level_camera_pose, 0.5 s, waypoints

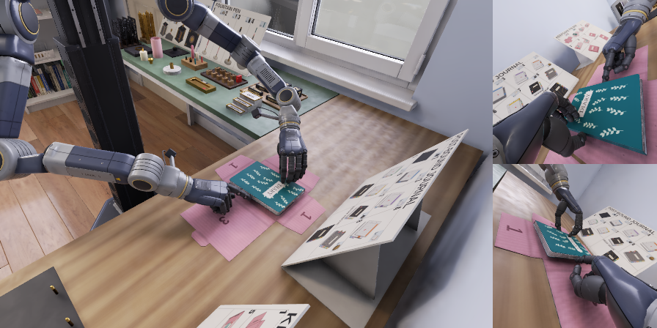R -29 584 499, 34 94 4, 94 -34 9, 0, tips 33 78 94, 31 118 118, 6 40 64, -10 38 59, -22 38 55. L 140 549 606, 1 93 -36, -1 36 93, 29, tips 18 -26 123, 21 -70 126, 4 -70 125, -12 -70 121, -28 -72 110. Base. Camera 1324, 3 64 77, 100 -5 0
R493646375534594504594466509000t500500500i500500500m500500500r500500500l500500500 L535637402501593464499536593029t500500500i500500500m500500500r500500500l500500500 B500500500

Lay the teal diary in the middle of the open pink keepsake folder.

R488640368533594503594466508000t500500501i499495502m500500501r500499500l501499500 L544632406500597474489526596030t497501501
